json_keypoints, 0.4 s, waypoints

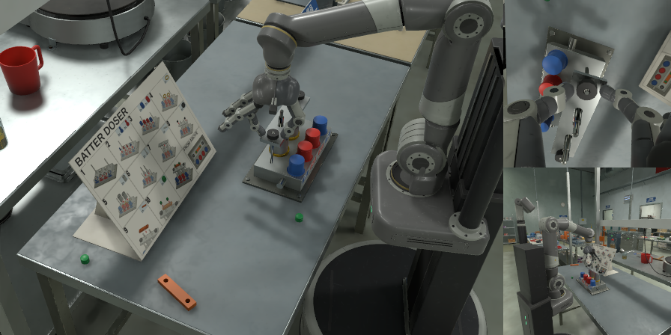R 441 20 983, 0 0 -100, 100 -4 0, 37, tips 0 -31 176, 30 124 157, 0 29 178, -30 125 157. Base. Camera 371 1246 2017, 7 -72 -69, -99 -13 3
{"arm": {"points": [441.1, 20.5, 1103.3, 412.9, 21.4, 983.3, 469.7, 19.4, 983.3], "thumb": [0.0, -31.3, 175.7], "index": [30.3, 124.1, 157.0], "middle": [0.0, 28.8, 178.1], "ring": [-30.3, 124.9, 156.8]}, "base": [0.0, 0.0, 0.000]}

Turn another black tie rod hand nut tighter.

{"arm": {"points": [440.9, 20.8, 1103.2, 424.7, 21.3, 983.1, 457.6, 20.1, 983.2], "thumb": [0.0, -24.0, 173.7], "index": [30.3, 122.1, 159.0], "middle": [0.0, 16.4, 175.1], "ring": [-30.3, 121.8, 158.8]}}
